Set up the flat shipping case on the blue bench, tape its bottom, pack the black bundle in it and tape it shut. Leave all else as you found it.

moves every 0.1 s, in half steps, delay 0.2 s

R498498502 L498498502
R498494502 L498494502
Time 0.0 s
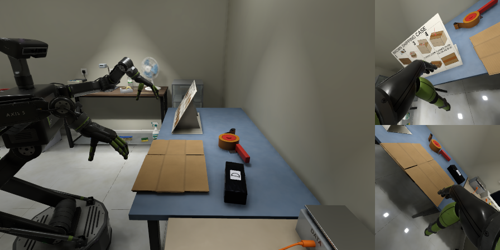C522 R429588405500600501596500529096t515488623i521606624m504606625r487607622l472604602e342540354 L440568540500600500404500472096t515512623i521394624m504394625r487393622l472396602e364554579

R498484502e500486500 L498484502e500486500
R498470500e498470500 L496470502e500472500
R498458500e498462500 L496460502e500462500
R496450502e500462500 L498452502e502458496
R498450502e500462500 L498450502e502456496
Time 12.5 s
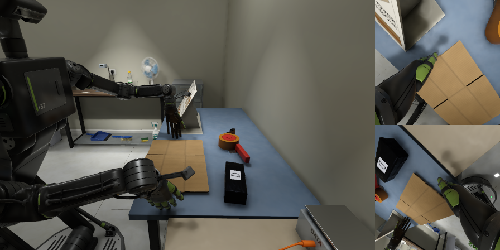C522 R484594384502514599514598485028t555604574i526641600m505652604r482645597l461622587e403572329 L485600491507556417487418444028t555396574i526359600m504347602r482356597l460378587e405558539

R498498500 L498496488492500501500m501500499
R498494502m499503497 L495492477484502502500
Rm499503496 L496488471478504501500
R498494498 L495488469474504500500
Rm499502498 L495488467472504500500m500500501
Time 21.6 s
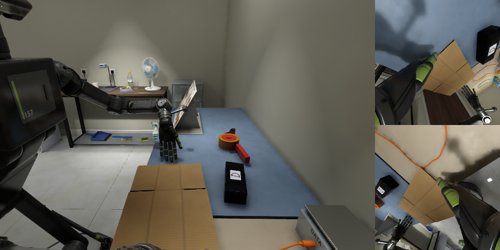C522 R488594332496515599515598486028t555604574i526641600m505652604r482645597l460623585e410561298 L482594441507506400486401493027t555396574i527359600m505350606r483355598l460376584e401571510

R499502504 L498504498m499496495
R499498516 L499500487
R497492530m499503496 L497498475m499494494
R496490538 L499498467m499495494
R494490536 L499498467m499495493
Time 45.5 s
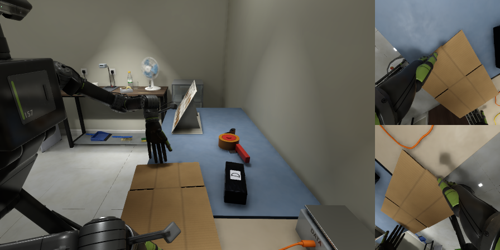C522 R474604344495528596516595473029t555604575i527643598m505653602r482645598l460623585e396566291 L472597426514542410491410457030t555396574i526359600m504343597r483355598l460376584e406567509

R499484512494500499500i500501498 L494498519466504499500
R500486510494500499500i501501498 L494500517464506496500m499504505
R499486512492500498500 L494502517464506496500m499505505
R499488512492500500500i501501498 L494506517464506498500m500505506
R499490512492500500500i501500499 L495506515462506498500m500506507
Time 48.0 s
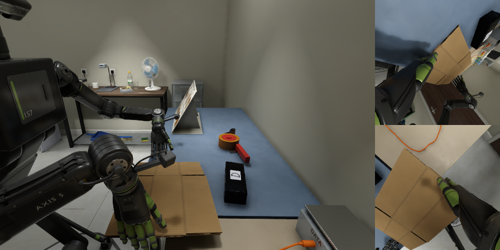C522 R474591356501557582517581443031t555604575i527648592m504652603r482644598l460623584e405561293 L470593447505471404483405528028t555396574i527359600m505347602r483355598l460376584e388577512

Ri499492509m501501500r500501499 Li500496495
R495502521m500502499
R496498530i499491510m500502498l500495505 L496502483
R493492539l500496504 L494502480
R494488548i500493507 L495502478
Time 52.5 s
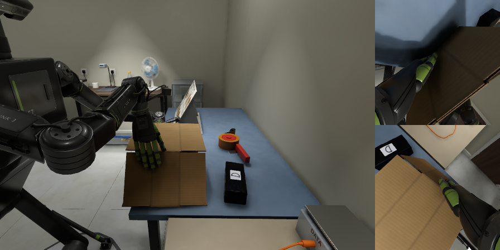C522 R468581417507583555521552417028t552605574i527643597m504652604r483645598l461620589e440542339 L470594449504464407484408535028t555396574i526359600m502349605r483355598l460376584e388579511

R503466439518500500500m501502495 L498492479524498501500i500500499m501496495
R504466437522500501500m500503495 L498494479524496503500m501496494e508476520
R503466439524500501500t501500500m500501497l499502498 L500496480524496503500m501496494
R502466443524500503500m500501500l499502497 L500498482524496501500i501496495m501496493
R509466451528498504500t499500500m500500501l499502497 L501498484520496500500m501495492
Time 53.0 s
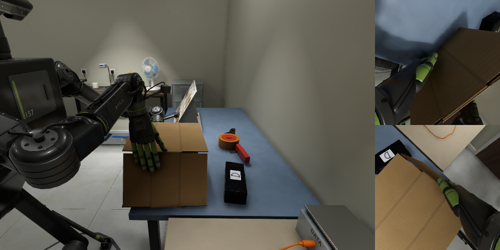C522 R470573404506574567520565427030t556604574i527643597m505654601r483645598l461621588e434543320 L470593444507483402485402516026t555396574i526361602m503350606r483355598l460376584e389573515

R515466458532494505500l500502497 L503498488516498501500m501494491
R518466463536494506500 L506496489514498501500i500497496m502493489
R519466467536494506500 L506496491512498501500m502492488
R521466470536494506500 L506498491512498501500m502492486
R519468471534494505500l499502497 L506498493512498501500m501492486
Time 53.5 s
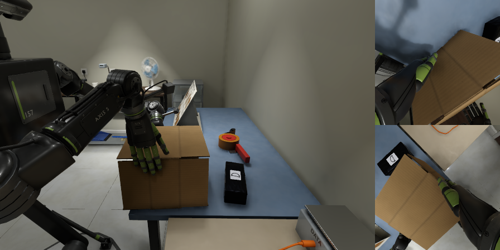C522 R473563393501552586518584449030t555604574i527643597m505654602r483645598l461622587e426546306 L472593440509499400486401500027t555396574i527359600m504349605r483355598l460376584e392570516

R510478482522496503500 L503500497m501491485
Lm501490483
Rm500499501 L498502502m501494491
hold
Lm500495495
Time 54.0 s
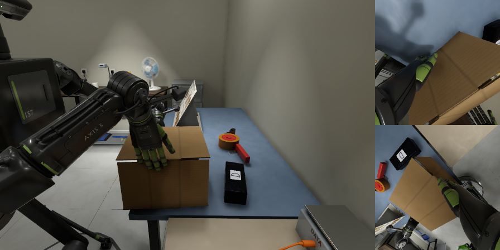C522 R477558388496534594517593467030t555604574i527644597m505654601r483645598l460622587e422547303 L473593439510505401487401494029t555396574i526359600m505345596r483355598l460376584e394569516

hold
Lm500495495
R498500500 Lm500495495
Lm500495496
hold
Lm500496495
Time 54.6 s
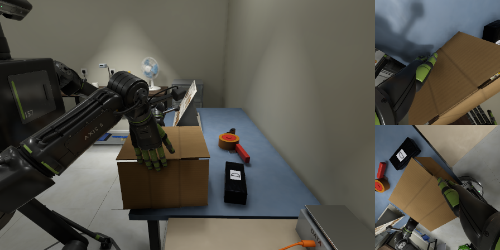C522 R476558388496534594517593467030t555604574i527643597m505654602r483645598l460622587e422548303 L473593439510506401487401493029t555396574i526359600m505345599r483355598l460376584e394569516

Rm499499501 Lm500495494
R496504499499502494500 L493502496502498492500m500496494
R490512500500502480500 L486500491507496479500m500496495
R484516500501502469500 L482498490509494469500m501497496
R480516500501502466500 L480494489509494467500m501496495
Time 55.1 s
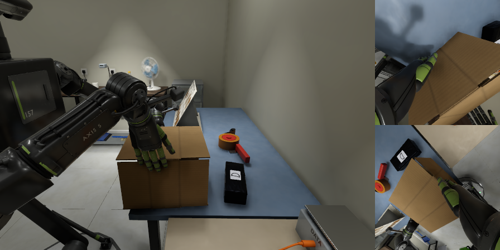C522 R476559388499535594523591466029t555604574i527643597m504653602r483645598l460622587e420549301 L472593438512508401480403490029t555396574i526359600m503345599r483355598l460376584e392569517

R482520500501502466500 L482492490509492467500
R484522500501502466500m501500500 L484492488509492467500m500503504
R486524499501502467500 L484496488511492468500m500505506
R486526499501502467500 L485498486511492468500m500504506
R485528501501502466500 L487498487509492467500m500502503
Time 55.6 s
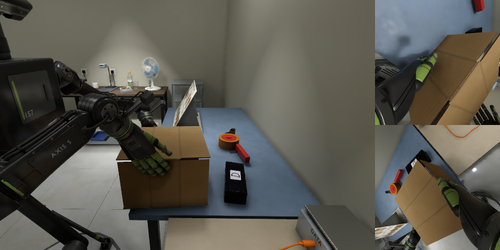C522 R472565388512532594550580467030t555604574i527643597m504653602r483645598l460622587e410555294 L468592435522513403453415478029t555396574i526359600m504345599r483355598l460376584e384569521

R485528501501504466500 L488500487509492467500
R487530501501504467500 L490502490511492468500
R490532500501502467500 L492504490511492468500
R492534500501502466500 L494504489512492466500
R491534502501502466500m500500501 L494506489512492466500
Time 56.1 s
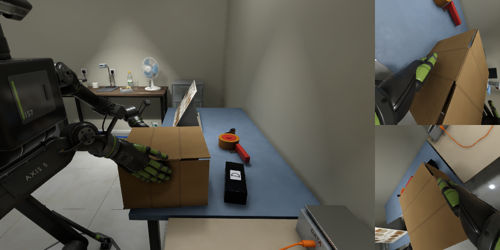C522 R469573388523525594572561466030t555604574i527643597m505653602r483645598l460622587e398562290 L466593432533515407431436466028t555396574i526359600m504347602r483355598l460376584e375576518

R493534503501502467500 L496508491509490467500
R496536501501502467500m500500501 L498510491509490467500
R498536502501502466500 L500510492511492468500
R497538503501504466500 L502510492511492468500
R496532507500504473500m500496504 L500510490508492473500
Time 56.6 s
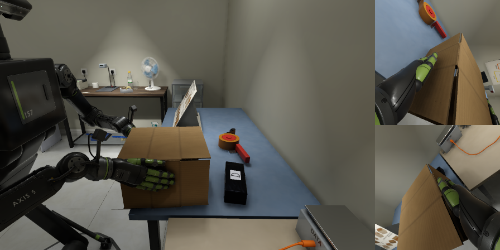C522 R468582389531515594587535466030t555604574i527643597m505653603r483645598l460622587e385575293 L465595429543513411418464455028t555396574i526359600m504347602r483355598l460376584e363589505

R497518516499502485500m499500498 L500504482
R499504516l500501498 L502500482501498496500i501498496
R497500512i500500499m499501497 Li501499498m500500499
R498498508m498500498l500501499 L500496492i502500499m500501500
R498498508t499500500i500499500m498500498 Lt499500500i501503502m500501501r500501501
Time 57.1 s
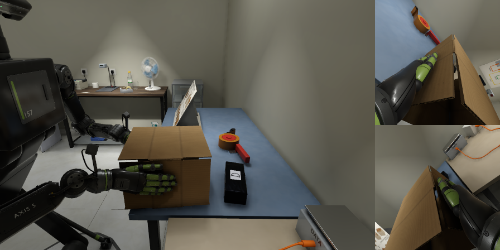C522 R468587390536512593590522463030t555604574i527644596m506654602r483645597l460622587e378583300 L466597427549512414417477450030t555396574i526356597m504346601r483355597l460376584e358595495

Ri500499501m498496502l500501498 L497496493i502500498m500501502
R498486508503496503500t499500501l500501498 L497486493500504502500i502504502e515492518
R500466508503496507500m498498499 L499464494499504506500t502500501e528486529
R507446508502498517500i500499502m498501497 L501446494497504514500t503501501i502501498e547478539
R510436508500498529500m498503495 L501436494496504526500r499501501e568470546
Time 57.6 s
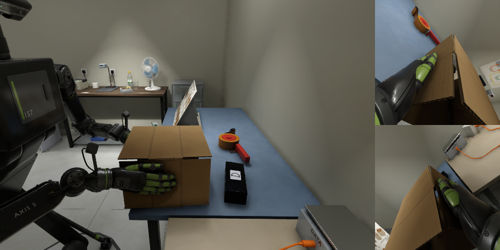C522 R468584391535512593590524463029t554604574i527644596m504653600r482645597l460623586e380582298 L466594427549512414417475449030t554396574i527357596m504346601r483355597l460376584e359594497

R512434511498498536500t501500500m499501500r500499502l500501498 L501434496496506536500t500500501i501500498e583466543
R514436511500498539500m501501501l500501498 L500436498498508538500r500502502e588462536
R512442511500500539500m502500502l500501497 L502442498498508536500t501501501i499501503m501502502e589462526
R512444511498500536500t501500500m501498504r500500501l500501496 L504444499498506536500i499500503e589460515
R512450513500498537500r500499501l500502496 L504448499500508537500r501502503
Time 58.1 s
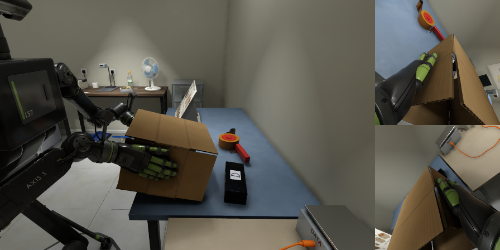C522 R473569392531524592577550461031t556604574i527644596m504656599r482646596l460623585e400568296 L468578428543523413428450452030t556396574i528356594m503345600r482354596l460376584e379586506

R514452511500500539500t502499500r500498503l499502495 L504450499500508537500i499501502m502503503
R513460513500500539500m500498502l500499500e562458526 L506456501498508538500
R513466513500500537500t499500500i500498502m500499501r500497503l500499503 L508460502498508538500t500500501i499501502m501503503
R512472511502500537500m500498502r499497503l500498503 L510466502498508536500i499501502m501503503
R512478511502500537500m500498503r499498502l500498503 L512472501500508537500t501501500m501503504r500501501
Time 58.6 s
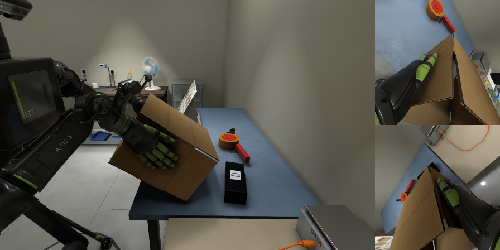C522 R478560393524535591554573458031t557603574i527644596m504655600r482647596l460625582e416558302 L470567429530534411449427455030t556396574i527356596m504346601r482355598l460376584e400575506

R514484511502500537500m500497503r500496503 L512476501500508537500i499502502m501504504
R514488511502500537500i500498503r500496504l500500501 L512480501498508536500t500500501m501503504
R514494511502500537500r500496504l501499502 L513486499498506538500i499502502e549460484
R514502511504500538500m500497504r500498503 L513492499498506538500r501501501e544448495
R514508511504502538500r500497503 L513498499498506536500r501501501e536444502
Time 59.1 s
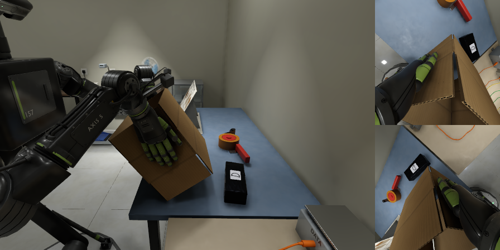C522 R483558394513542590525586456031t555604574i527644596m504654600r482646595l460624584e427551311 L474563431513541410476413457030t555396574i527356596m505346602r482355598l460376584e414566502

R514514509504502538500r500496504 L515504497498506536500e534444501
R514520509506500538500m500496504r499496505l500498502 L515510497498506538500i500502503e534448495
R516526510506500538500r499497504 L515516497498504538500e531452490
R516528510506500536500i499497503m500496504l500498502 L515518495498504536500e531458482
R514532509504500536500m500496505r500495505 L516522493499504534500i500501502e530464474
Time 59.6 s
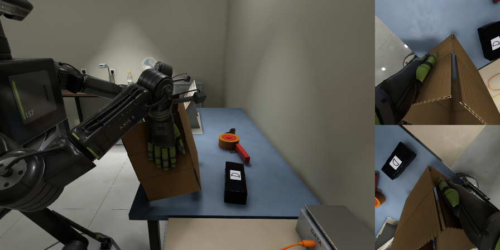C522 R488564395500544590493590456030t555604574i527644597m505654601r482646596l460623585e433548321 L479566432496543410506410457030t555396574i527356596m504346602r482355597l460376584e423551501

R508530508504500528500i500498502 L510522492498502526500i500501501e524476477
R500520508 L502518492i500502502e508492490
R494510501505500503500m500496505r500495506 L494512499e500498502
R492498488i499498502 L494502511i500502503
R493498478m500497503 L495500521496500501500i500501501m501503503
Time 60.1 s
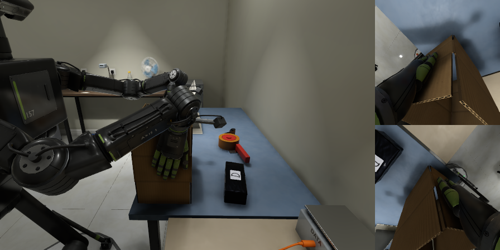C522 R491572395491543590476587456030t555604574i527643597m505653602r483644598l460622586e435548327 L482572432487543411522413455029t555396575i526357598m504347603r483355598l460376584e427546498

R496496472i500500499m500497503r499498502l500501499 L498498528m500501501r500499499
R497496477i500502498m500502497r500503497 L499496524i500498497m499498498
Rm500503496r500504495 Lt500500499m499497497
R497496495m500503496
Rr500502498
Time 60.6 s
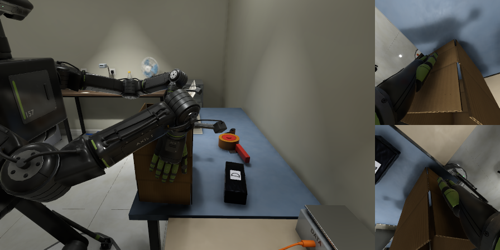C522 R490572390491541591476587458029t555604574i526644597m505652604r482643600l460623585e434549323 L482572437487541410522413457029t555396575i527357598m504348603r483355598l460376584e425546501

hold
Lm500500499
hold
R496496499 L496496499
hold
hold
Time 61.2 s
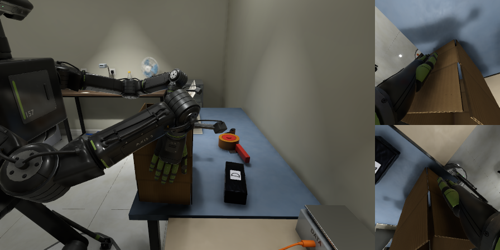C522 R490572390491541591476587458030t555604574i526644597m505653602r482645597l460623585e434548323 L482572437487541410522413457030t555396574i527357597m504347602r483355597l460376584e425546501

hold
R488456497506500489500 L496456507494498490500
R479412495514498481500 L492414517488494481500
R473394494517496477500 L489396522485492476500
R474398496515496477500 L489400522483494476500
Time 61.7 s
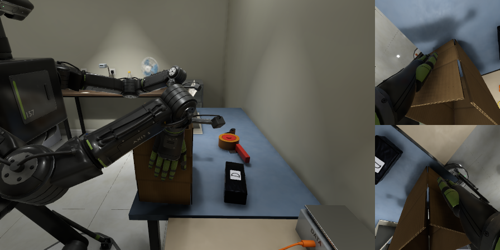C522 R489563389494537593482591462030t555604574i526644597m505653602r482645598l460623585e432548319 L482563439492538408517409461030t555396574i527357597m504347602r483355597l460376584e423544505

R478398497515496477500 L493400523482494478500
R480404500517496479500 L496404518484494480500
R483420513518496483500 L496418499483496482500
R485440530519498488500 L495440474480498487500
R491478551517498496500e506508518 L499478451483498494500
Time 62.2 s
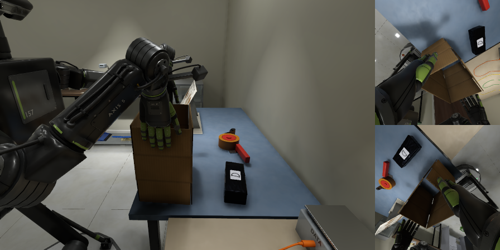C522 R483536390497524597502597476030t555604574i526644597m505653602r482645598l460623585e431543315 L481536443503523403500403477030t555396574i527357597m504347602r483355597l460376584e419539512

R494512564513498499500 L500512436488500497500
R496536565504500501500i500499501m499499502 L500536434496500499500m500501502r500501501
R495554558496500501500m498499502 L501552439504500501500m501501502
R497564551487500501500m497498503 L503562447512500501500m502502503
R497570540482502500500m497497503 L503570458518498500500m502503503
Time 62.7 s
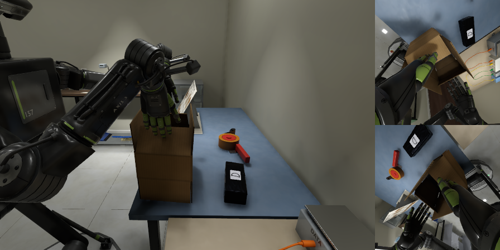C522 R482539405497519598505598482031t555604574i526643597m506655600r482645598l460623585e433547321 L481539429505518402497402482031t555396574i527357597m503345600r483355597l460376584e422543507

R498574526480502500500 L500574471520498500500e509506486
R499578516477502501500m499498502 L500576484524500501500m502502502e504508491
R500576502471502500500m500500501 L498576500529498500500m501500501
R500576490467502499500 L498576510533498501500m501499500
R501568478466502499500m501503497 L498568520534498501500m500497497
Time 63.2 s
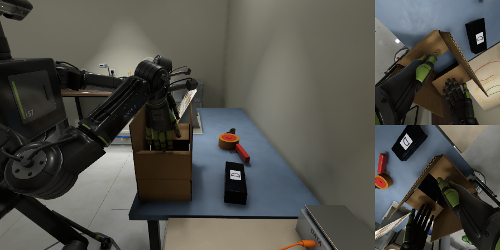C522 R482559411497540592505592460028t555604574i526643597m503649607r482645598l460623585e435549326 L481559423505540408498408460028t555396574i527357597m505351607r483355597l460376584e425544503

R500556471466502499500r500501499 L498554526534498501500m499498497
R499534475476502499500m501502497r500501498 L499534522524498501500m499498497
R499516485488502499500 L499516516514498501500m499496496
R500498490502500500500m500504495 L499498512498498502500i501497497m499492492
R501478496516500501500m500506493 L501478504484500500500m500491490
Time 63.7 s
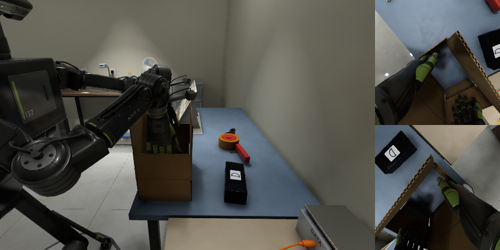C522 R482571407499560580506580440026t555604574i526643597m505647609r483640602l460623585e435548328 L481571426505560420499420440026t555396574i526359600m505353609r483356598l460376584e427544500

R499452506528498502500m500507492r500505495 L500454492471500500500m500492490
R495430513534498501500m500507492r500504496 L498432483466502499500i500500499m500493490
R493416515531498499500m500506493r500503497 L496418481470502497500i500500499m500495494
R495410511525498499500m500503496r500499500e508476500 L497410487476500499500i499500500m500499498
R497404503518498500500m500499501r500499501 L497404495482500498500m500503504
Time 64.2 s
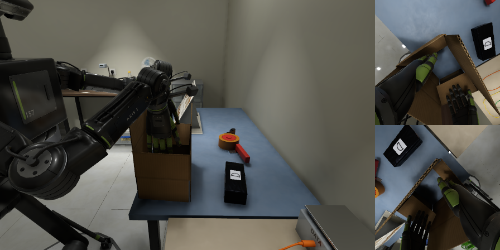C522 R482558411498540592505592460031t555604574i526643597m505656599r482646596l460623585e435549326 L481558423505540408499408460032t555396574i527357597m505342596r483355597l460376584e425544503

R497402493512498501500m500497504r500499501 L497402505488502499500i500501501m500504505
R497396487508500500500 L497398514492502498500m500503504
R496396481506500499500 L496396518
R496396479 L496396518496500499500m500501501e511438496
R496402481504498501500e505426495 L496404518e509444496
